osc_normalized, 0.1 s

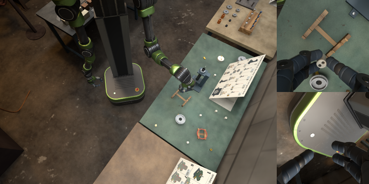R 100 -253 465, -4 54 -84, -72 57 40, 29, tips 0 -24 145, 12 23 147, -12 23 146. L 513 452 907, 1 0 -100, 26 96 0, 6, tips 0 13 145, 12 -9 147, -12 -11 147. Base. Camera 959 50 2042, -40 5 -92, 16 99 -2

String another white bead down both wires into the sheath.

[0.000, 0.000, 0.000, 0.000, 0.000, 0.000, 0.54, 0.000, 0.000, 0.000, 0.000, 0.000, 0.000, 0.000, 0.000, 0.000, -0.074, 0.114, 0.103, -0.001, 0.004, 0.046, 1.00, 0.000, 0.000, 0.000, 0.000, 0.000, 0.000, 0.000, 0.000, 0.000, 0.000, 0.000, 0.000]
